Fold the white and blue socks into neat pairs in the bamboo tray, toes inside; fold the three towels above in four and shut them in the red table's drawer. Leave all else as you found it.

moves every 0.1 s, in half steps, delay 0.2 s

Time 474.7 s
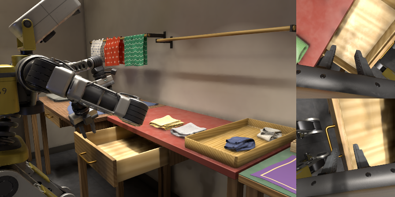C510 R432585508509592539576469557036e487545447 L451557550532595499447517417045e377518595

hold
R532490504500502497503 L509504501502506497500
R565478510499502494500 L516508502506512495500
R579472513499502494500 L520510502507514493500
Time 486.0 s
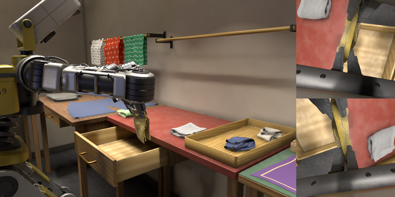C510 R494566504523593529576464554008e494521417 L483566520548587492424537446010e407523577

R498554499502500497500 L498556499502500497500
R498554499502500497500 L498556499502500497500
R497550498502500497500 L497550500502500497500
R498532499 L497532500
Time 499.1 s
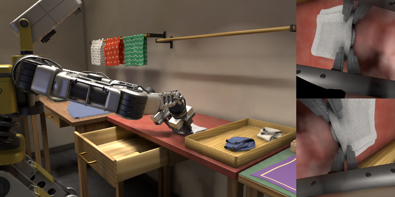C510 R545586506539582541568444548008e487532421 L533585520563578502432556453010e433530547

hold
R497490496 L501490503501500503500
R494478494497500501500 L501476503498500504500
R492468494 L502468501
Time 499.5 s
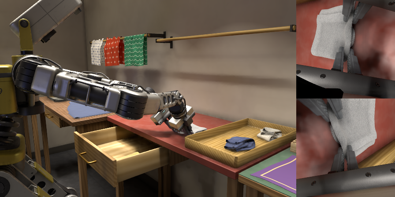C510 R545585506539582541568444548008e487532421 L533585520563578502432556453010e433530547

R493466496499500502500e505478491 L502468501499500502500
R493462496498500504500 L499464502498500504500
R494456499496500507500 L496456500496500507500
R493452501494500506500 L493454501496500507500
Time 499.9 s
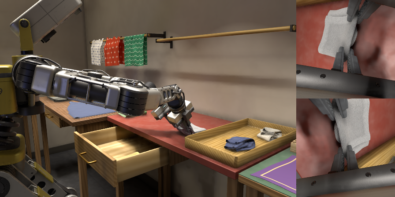C510 R543578504538584540569446549008e488527419 L533578520561579501431554452010e434527548

R493452501494500506500 L491452500496500507500
R491454500496500507500 L491454500494500506500
R491454500496500507500 L491454500494500506500
R483458502494500506500 L483462502496500507500e499472515
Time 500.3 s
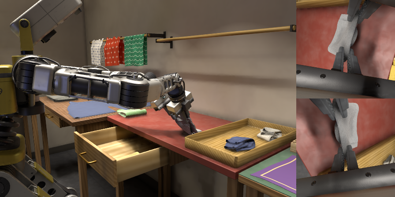C510 R542568504533587537571451550008e489523421 L531568520558582498429549450009e434522550

R475466505494500506500 L474466507496500507500
R469468506494500506500 L469468508496500507500
R468468506496500507500 L468468506494498506500
R468468506496500507500 L468468506496500507500
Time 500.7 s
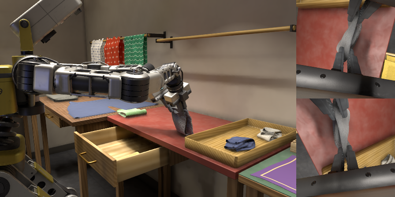C510 R537560505530589534573456552008e490519422 L527560521554584496427544449009e432517555

R468470506494500506500 L468468506496500507500
R469468506494500506500 L469470506496500507500
R470470505496500507500 L471472507494500506500
R480482503 L480482503
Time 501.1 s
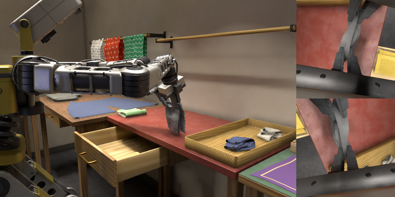C510 R530553507526591531575461553008e490515423 L520553523550586494425540447009e430514561

hold
hold
hold
L500500500499500502500
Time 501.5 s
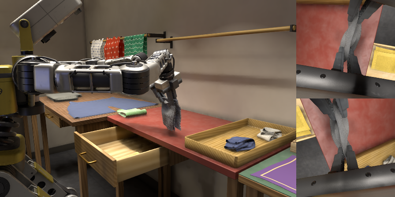C510 R527551507525592531576462553008e490514424 L517551523549587492424538447009e429513563

R501500498
hold
hold
hold
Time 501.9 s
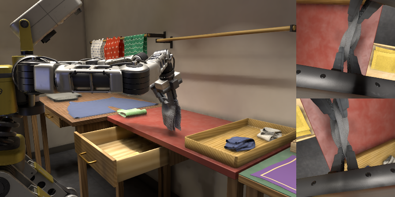C510 R528551507524592531576462553008e490514424 L517551523549587492424538447009e429513563

R500500500
Re500494500
hold
hold
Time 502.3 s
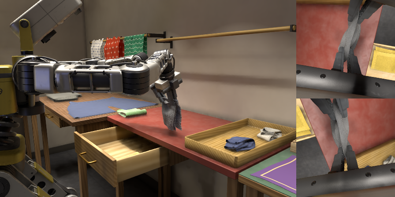C510 R528551507524592530576462553008e490514424 L517551523549587492424538447009e429513563

hold
hold
hold
hold
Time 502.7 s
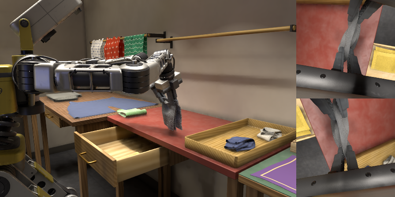C510 R528551507525592531576462553008e490514423 L517551523549587492424538447009e429513563

R475500509497500501500 L474500511499500502500
R447500519496500503500 L447500519
R435498524 L434500526498500504500
R436500523498500504500 L436500523
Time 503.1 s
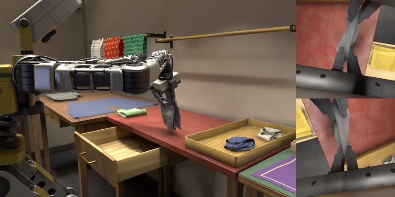C510 R522551509524592530576463554008e490514424 L512551525549587492424537447009e425513568

R438502524 L438500524498500504500
R436500523498500504500 L438500524498500504500
R436500523e500492521 L437502525
R438502524498500504500 L436502523498500504500e453498543
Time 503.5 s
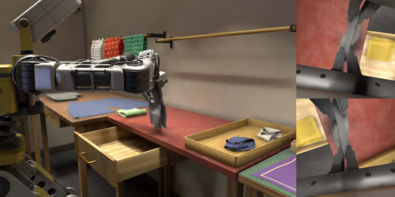C510 R511551513523593529576464554008e490514427 L500550530548587491424536446009e419514576

R439506526 L439508526
R439514529 L441514530
R441518530 L441518530
R441518530 L441516530
